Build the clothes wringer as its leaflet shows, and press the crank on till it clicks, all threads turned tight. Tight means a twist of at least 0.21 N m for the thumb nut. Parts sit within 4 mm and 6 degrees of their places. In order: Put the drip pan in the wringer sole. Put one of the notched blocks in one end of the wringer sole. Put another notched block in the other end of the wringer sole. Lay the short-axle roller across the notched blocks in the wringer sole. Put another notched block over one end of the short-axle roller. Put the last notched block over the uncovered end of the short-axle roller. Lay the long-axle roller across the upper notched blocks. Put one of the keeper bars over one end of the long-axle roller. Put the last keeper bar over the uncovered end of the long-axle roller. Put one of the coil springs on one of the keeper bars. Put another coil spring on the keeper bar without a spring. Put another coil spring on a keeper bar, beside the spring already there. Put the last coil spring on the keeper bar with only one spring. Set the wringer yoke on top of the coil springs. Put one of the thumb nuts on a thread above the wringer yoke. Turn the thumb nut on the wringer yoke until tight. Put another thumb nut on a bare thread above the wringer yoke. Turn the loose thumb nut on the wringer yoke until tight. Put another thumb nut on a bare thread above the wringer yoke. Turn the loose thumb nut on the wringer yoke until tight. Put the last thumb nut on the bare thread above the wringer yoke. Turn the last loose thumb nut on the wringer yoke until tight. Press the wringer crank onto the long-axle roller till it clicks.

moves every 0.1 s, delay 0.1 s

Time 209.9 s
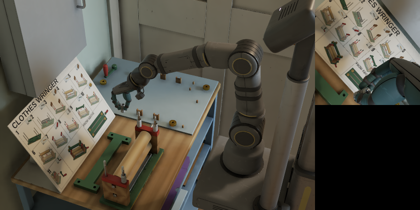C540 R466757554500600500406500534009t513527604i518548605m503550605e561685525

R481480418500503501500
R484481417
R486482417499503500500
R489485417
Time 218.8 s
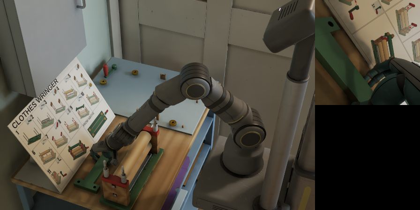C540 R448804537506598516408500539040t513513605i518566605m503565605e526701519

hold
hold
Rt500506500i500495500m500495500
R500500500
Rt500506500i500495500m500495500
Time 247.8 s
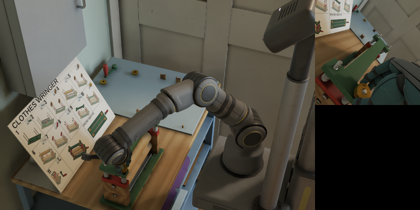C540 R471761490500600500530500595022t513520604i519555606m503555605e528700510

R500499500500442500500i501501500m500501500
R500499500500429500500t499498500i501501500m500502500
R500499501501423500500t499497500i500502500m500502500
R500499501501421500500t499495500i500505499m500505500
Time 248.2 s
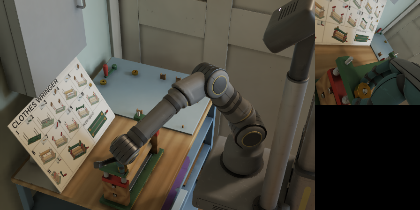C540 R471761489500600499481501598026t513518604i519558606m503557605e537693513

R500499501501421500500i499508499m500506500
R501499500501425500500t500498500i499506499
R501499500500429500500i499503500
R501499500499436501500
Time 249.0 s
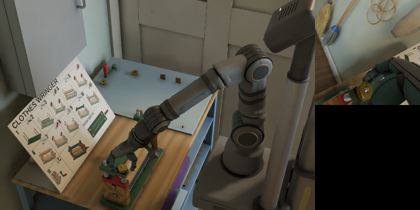C540 R472761489502600501400502491037t513514604i518564605m503564605e566684518

R497498501499450501500
R498498500499447501500
R498499500499439501500
R499498500498431501500
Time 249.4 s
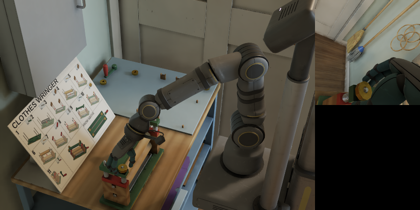C540 R472761489501600501417502444037t513514604i518564605m503564605e562685520

R499499500498424500500
R500499500498421500500
R500500501499420500500
R501500502499420500500
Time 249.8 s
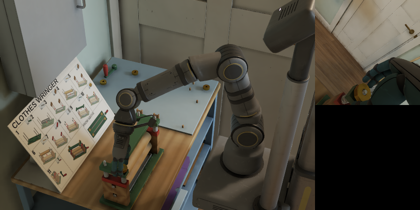C540 R471761489500600501477501403037t513514604i518564605m503564605e548688523

R501500503500420499500
R500500503500424499500
R500500503500443499500
hold
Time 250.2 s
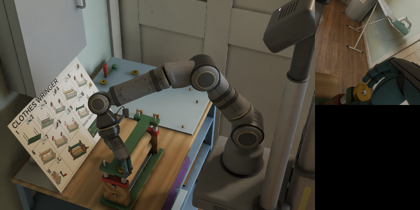C540 R472761489499600500557500418037t513514604i518564605m503564605e529698523

hold
hold
hold
hold
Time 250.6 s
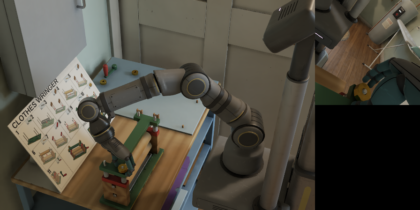C540 R472761489500600499578500438037t513514604i518564605m503564605e524703522

Rt500503500i500497500m500497500
R500500500t500505500i500495500m500495500
R500500500500501500500t500505500i500495500
R500500500500502500500t500505500i500495500m500495500
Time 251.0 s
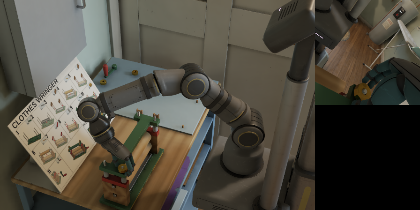C540 R472761489500600500579500438031t513517604i518561605m503560605e524703522

Rt500504500i500495500m500495500
R500499501500503500500t500499500i500495500m500495500
R500499501500509500500i499500500m500495500
R500499501500518500500m500495500
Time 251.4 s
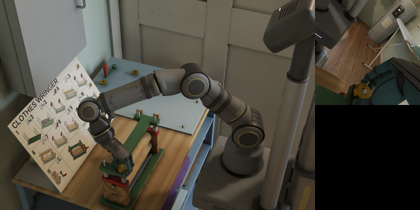C540 R472761489500600500577500436025t513518605i518557606m503555605e524703522

R500499501500534500500t500504499i500497499m500499499
R500499501500549500500t501510499i500493499m500498499
R500499501500563500500t501514497i500491498m500497498
R500499501500573500500t502515497i500491498m501495498
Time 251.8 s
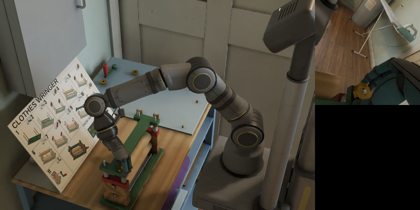C540 R471761489500600500551500414024t512519605i518556605m503554605e529698524

R500499501500578500500t503515496i499490497
R500499501499581500500
R500499502499582501500
R500499502499580501500
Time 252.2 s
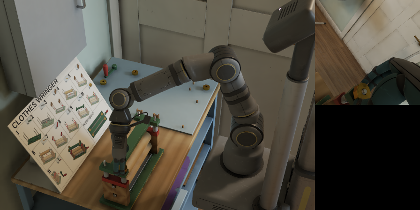C540 R471761489501600501473501404022t511519604i517555605m504554605e546689523

R501499502500572501500
R501499502500561501500
R501499501499553501500
R501499500499548501500
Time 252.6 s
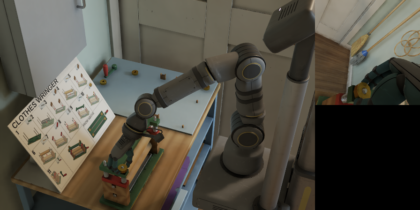C540 R471761489501600501415501448022t512520604i517556605m504555605e562685520

R501499500499547501500
R501499500500547501500
R501499500500548501500t504513497m500494498
R500499500501556501500
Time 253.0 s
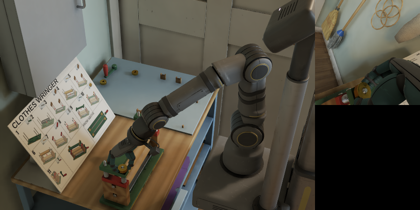C540 R471761489502600500400501494022t512521604i517556605m504555605e565684518

R500499500501565502500
R499499500501574502500
R499498500501579502500
R499499500501581502500
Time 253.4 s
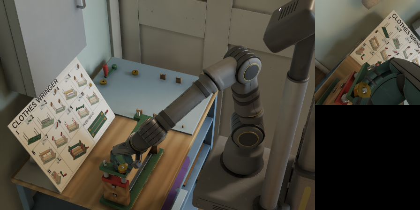C540 R471761490501600499418502557022t513521604i517557606m503555605e558685518

R500499500502581501500
R500499500502582500500
R500499500502579500500
R500499500502560499500
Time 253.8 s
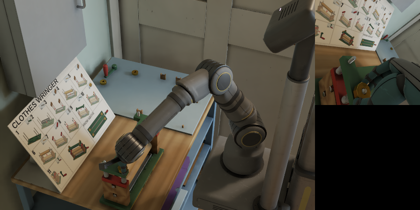C540 R471761490500600499489501599022t512520604i517556605m503554605e538693514

R500499500502537500500
hold
R500499501500506500500
hold
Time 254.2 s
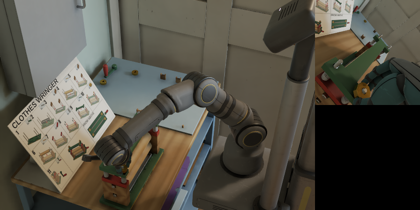C540 R471761489500600501530499595022t513520604i517556605m503554605e528700509

hold
R499499501500491500500t502511498i500491498m500496499
R499499501500480500500t501504499i500496499m500498499
R499499500500460500500t500499500i500501500m500501500
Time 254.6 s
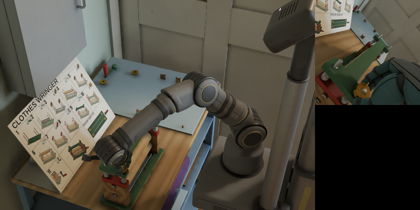C540 R471761489500600500528500596023t513520604i517556606m503554605e528700510

R498499500500443500500t500499500i500501500
R499499500500429500500t500498500i500502500m500502500
R500499500500423500500t500498500i500502500m500502500
R500499500500421500500t500495500i500505500m500506500
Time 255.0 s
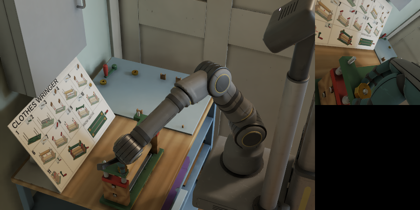C540 R471761489500600500471500596027t513518604i517558606m503557606e537694513

R501499501501421500500t500495500i500506499m500509499
R501499501501425500500t500498500i500504500m500506500
R501500501500429500500
R501499501499436501500
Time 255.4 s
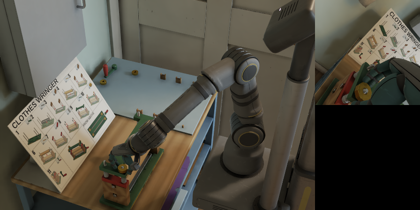C540 R471761489501600500410501544038t513514604i517564605m503565605e556686517

R499498501499443501500
R498498501499449502500i501500500
R497498501499452502500
R498498502499451502500
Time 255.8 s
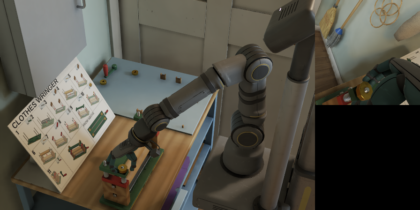C540 R472761489502600500401502485037t513515604i518564606m503565606e565684518

R498498501499450501500
R498498500499447501500
R498499499499440501500
R499499500499431501500
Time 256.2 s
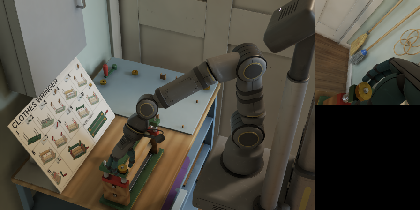C540 R472761489501600501422501438037t513515604i518564606m503565606e562685520

R499499500498424501500
R500499500498421500500
R500499501498420500500
R501500502499419499500
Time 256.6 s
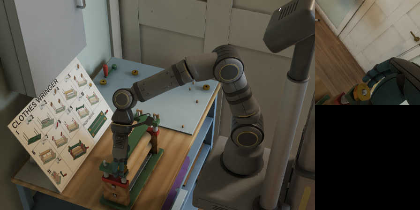C540 R471761489500600500488500401037t513515604i518564606m503565606e548688523

R501500503500420499500
R501500503500424499500
R500500503500444499500
R500500503500466499500
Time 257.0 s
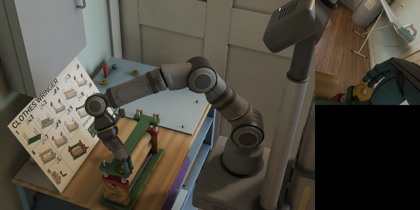C540 R472761489500600499565500424037t513515604i518564606m503565606e529698524

R500500502
R501500501501495500500
hold
hold
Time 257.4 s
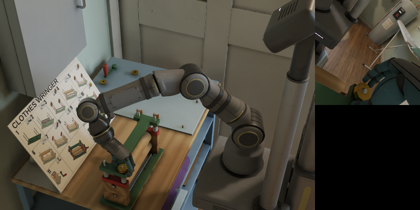C540 R471761489500600499579499438037t513515604i518564606m503565606e524703522

R500499501t499503500i500496500m500497500
R500499501500501500500t499505500i500494500m500494500
Ri500494500
R500499501500502500500t500504500i500494500m500494500
